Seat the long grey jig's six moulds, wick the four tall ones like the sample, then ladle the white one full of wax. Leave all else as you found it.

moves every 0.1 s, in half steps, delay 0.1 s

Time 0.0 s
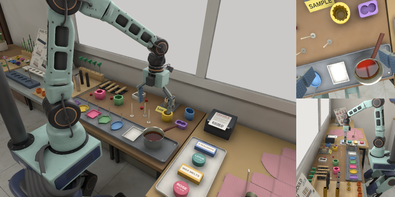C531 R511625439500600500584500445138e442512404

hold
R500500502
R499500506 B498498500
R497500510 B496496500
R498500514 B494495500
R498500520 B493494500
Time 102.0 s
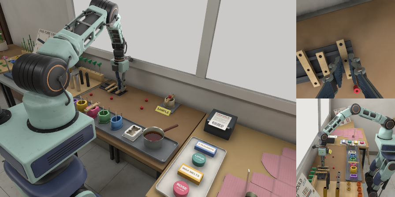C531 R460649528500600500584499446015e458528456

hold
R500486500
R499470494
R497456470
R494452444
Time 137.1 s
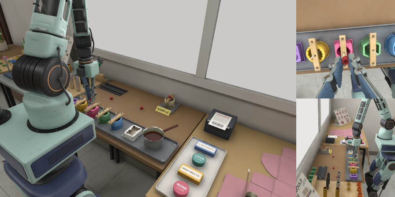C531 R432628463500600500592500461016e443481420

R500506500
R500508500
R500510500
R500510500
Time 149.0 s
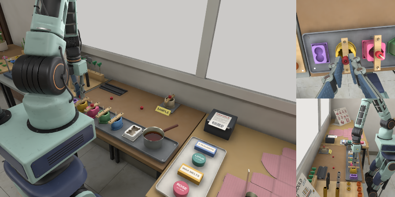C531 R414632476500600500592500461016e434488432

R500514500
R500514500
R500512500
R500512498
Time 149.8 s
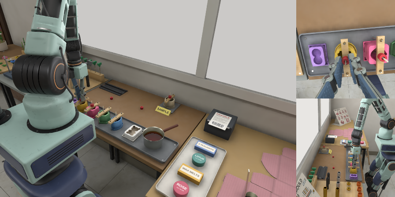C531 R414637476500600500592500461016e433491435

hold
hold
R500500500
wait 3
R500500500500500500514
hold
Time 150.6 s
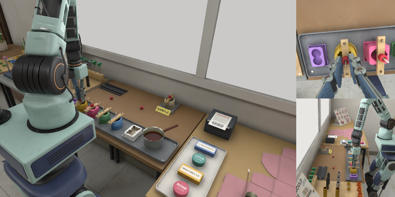C531 R414637476500600500592500461016e433491435

hold
hold
R500496500
R500486500
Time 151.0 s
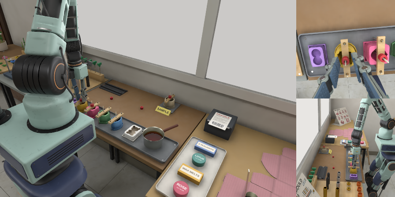C531 R414637476500600500592500461030e433491435

R500470500
R504448504
R513442511500500500508
R527454525
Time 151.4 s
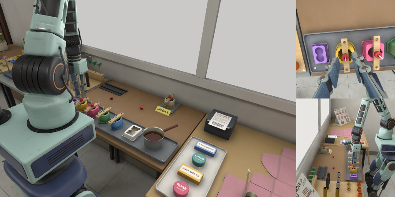C531 R415629476500600500592500461030e434487431

R543478539
R556508552
R567530559
R569544560
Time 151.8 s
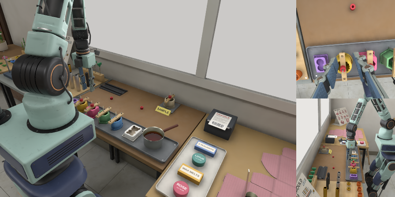C531 R425626486500600500592500461038e440487430

R567548561
R567548561
R563546557
R554540548
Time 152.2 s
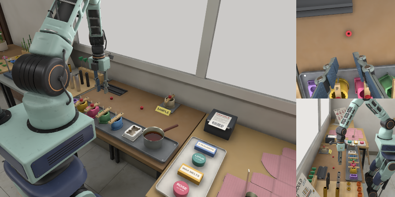C531 R440636499500600499592500461038e448499440

R545532539
R529520525
R516510514
hold
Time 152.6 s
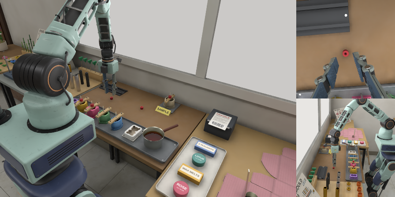C531 R448643506500600500592500461038e453508446

hold
R500500500
hold
R500504500500500500494
R498516500
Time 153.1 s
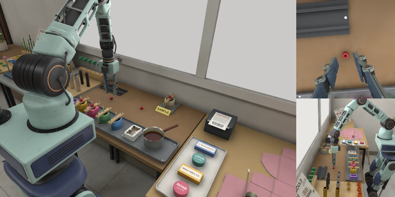C531 R448643507500600500592500461038e454508447

R498528500
R500536500
R500534500
R500526500
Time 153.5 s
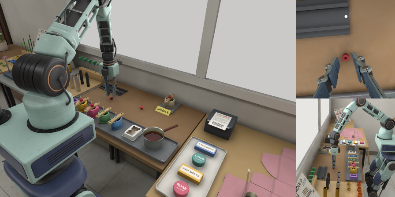C531 R448648507500600500592500461032e454512449

R500514500
R500506500
hold
R500500502500500500477
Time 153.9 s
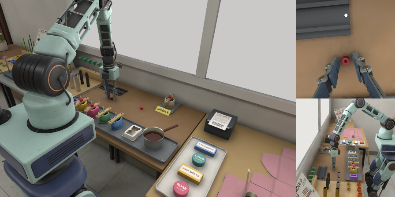C531 R448652507500600500592500461032e454514450

Re510502499
hold
hold
hold
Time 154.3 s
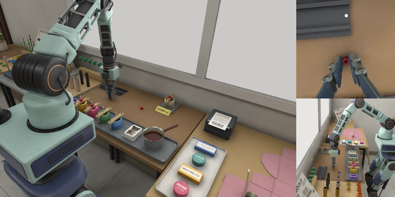C531 R448652507500600500592500461015e455514450

hold
R500500500500500500493
hold
hold
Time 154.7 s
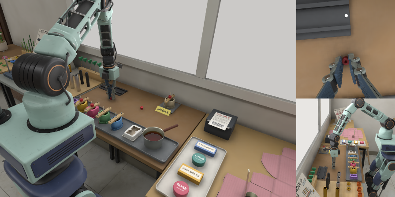C531 R448652507500600500592500461015e455514450

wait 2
R500484498
R499466494
R501444476
R503434453
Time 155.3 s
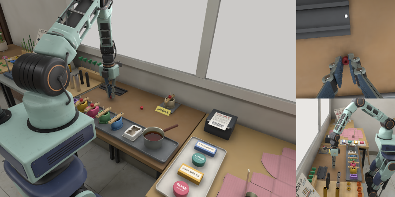C531 R448648507500600501592500461015e455512449

R504436429
R504446409
R503458401
R502464397
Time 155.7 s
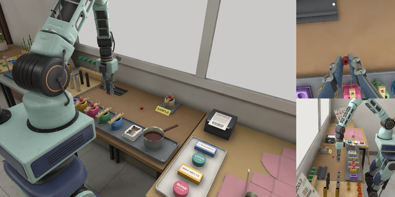C531 R449635492500600501592500461015e454496436

R504468395
R504468397
R503474405
R503480419
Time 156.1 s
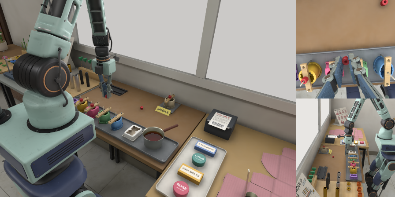C531 R450627470500600501592500461015e452483421

R501490441
R502498468
R502502486
hold
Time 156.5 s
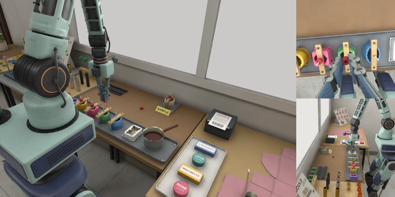C531 R450625457500600501592500461015e450478412

hold
hold
R495504495
R491508489
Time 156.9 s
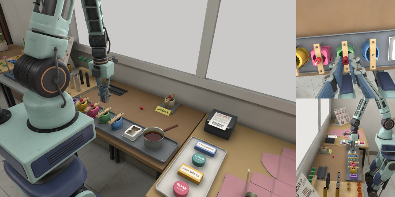C531 R451625456500600500592500461015e450478412

R489510489
R491510491
R495510495
R498508498
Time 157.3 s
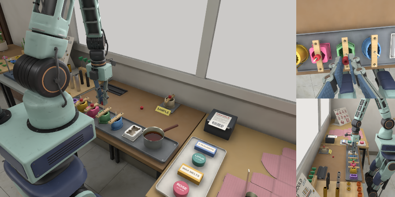C531 R448627454500600500592500461015e450479413

R500504500
hold
hold
R500502500
R500506500
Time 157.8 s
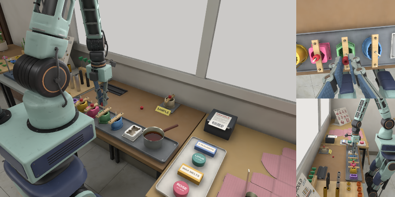C531 R448628454500600500592500461015e450479414

R500508500
R500510500
R500510500
R500510500
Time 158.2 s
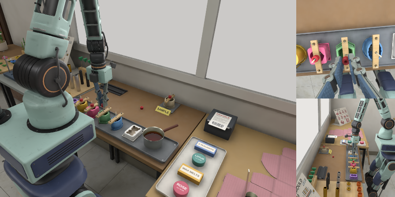C531 R448630453500600500592500461015e450480415

R500512500
R500512500
R500512500
R500512500
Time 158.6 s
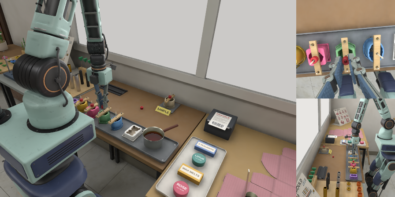C531 R448632453500600500592500461015e450481417

R500512500
R500512500
R500512500
R500512500
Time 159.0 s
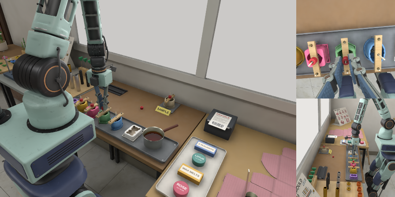C531 R448634453500600500592500461015e450482419

R500514500
R500514500
R500512500
R500510500
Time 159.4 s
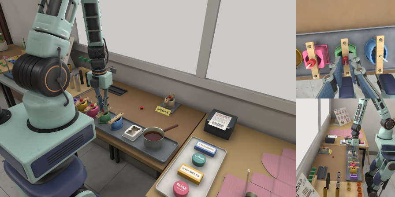C531 R448636453500600500592500461015e450484422

R500508500
R500506500
hold
R500500500
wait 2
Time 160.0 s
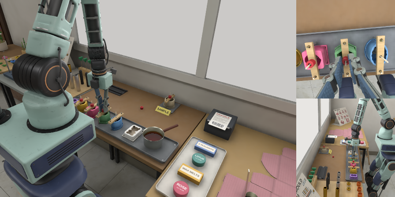C531 R448637453500600500592500461015e450484423

hold
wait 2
R500500500500500500515
hold
hold
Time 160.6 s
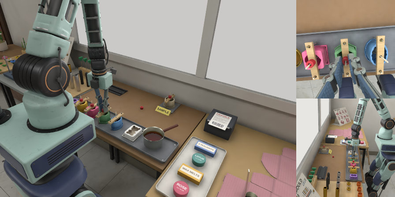C531 R448637453500600500592500461016e450484423

hold
hold
R500488500
R500472500
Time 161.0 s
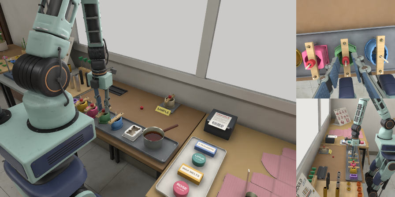C531 R448637453500600500592500461030e450484422

R506454503
R515440508500500500508
R535450522
R555478536
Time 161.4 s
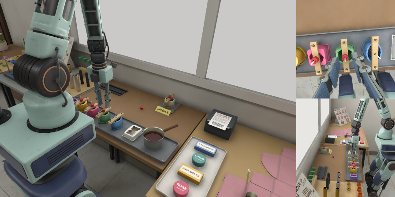C531 R450628454501600501592500461032e450479413

R572508548498500502500
R583528553
R587538554
R587542554
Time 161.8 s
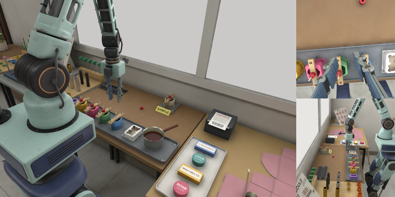C531 R464627464499600500592500461038e459483416

R587544554
R585544555
R578540549
R567534541
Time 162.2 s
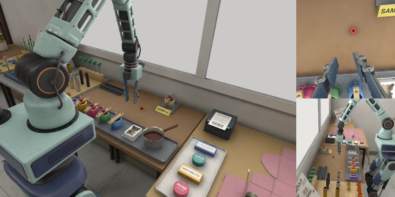C531 R483637476499600499592501461038e472496425

R550524532
R531516521
R513506511
hold
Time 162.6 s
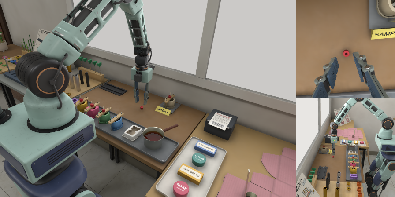C531 R494643483499600499592501461038e478505429

hold
R500500500
R500500500500500500494
R500510500
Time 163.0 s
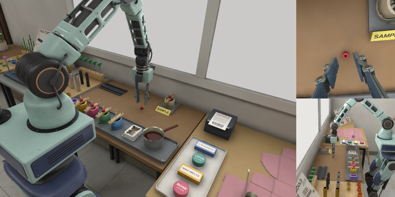C531 R495643483500600500592500461038e478505429

R500522500e509514505
R500532500e509520509
R500536500e508522513
R500532500e506518513
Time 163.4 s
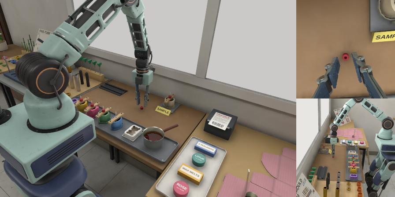C531 R495647483499600500592500461032e480508431

R500522500e503512508
Re500504504
hold
hold
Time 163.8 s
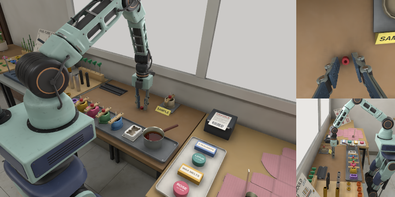C531 R495652483499600500592500461032e481511433

R500502500500500498477
hold
R498500500
hold
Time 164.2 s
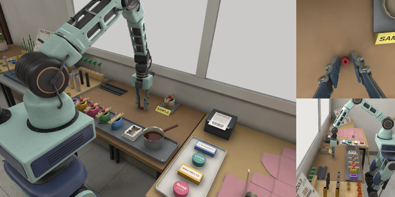C531 R495652484500600500592500461024e480511433

hold
hold
hold
hold
R500486500
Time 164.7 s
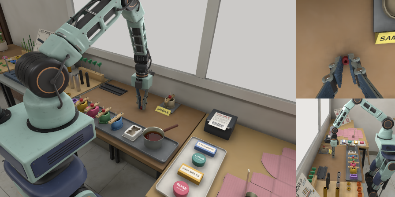C531 R494652483500600500592500461015e480510433

R498468496
R488448483
R478436466
R464436448500500502500
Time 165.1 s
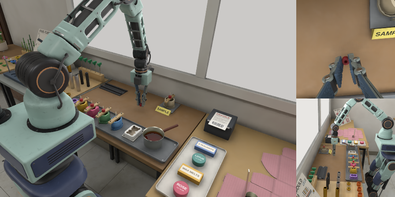C531 R493644481501600500592500461015e478505430

R452446433
R447456424
R444462420
R444466420
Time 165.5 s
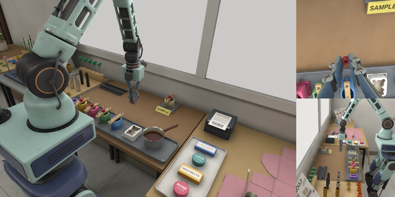C531 R481631464500600501592500461015e468487416

R444468420e459454444
R449474429e464462450
R457480441e467470458
R471490459e479482474
